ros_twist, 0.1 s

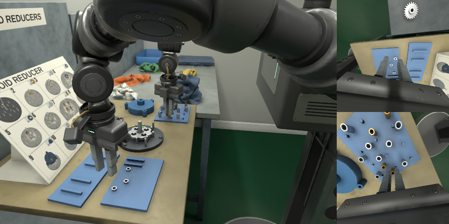R 466 -147 891, 0 0 -100, -94 34 0, 11. L 520 330 967, 0 0 -100, 96 -29 0, 26. Base. Camera 300 713 1306, 17 -89 -43, -98 -19 0

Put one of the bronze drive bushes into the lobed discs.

right_twist: {linear: {x: 0.013, y: 0.009, z: 0.079}, angular: {x: 0.00, y: 0.00, z: 0.00}}
right_gripper: {position: 0.008}
left_twist: {linear: {x: -0.001, y: 0.002, z: -0.004}, angular: {x: 0.00, y: 0.00, z: 0.00}}
left_gripper: {position: 0.026}
cmd_vel: {linear: {x: 0.000, y: 0.000}, angular: {z: 0.00}}
